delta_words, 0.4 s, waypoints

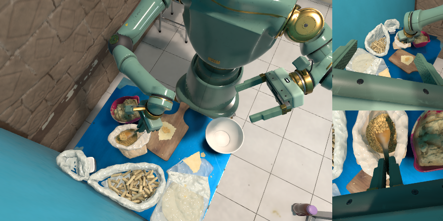R -121 811 259, -43 89 -18, -40 0 92, 8. L 203 546 246, -91 33 -23, -9 39 92, 110. Camera 902, -3 93 38, 100 3 0

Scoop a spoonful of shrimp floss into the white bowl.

R right 12 up 14 away 5 tipnear 5 tipleft 11 close 8 L left 1 down 1
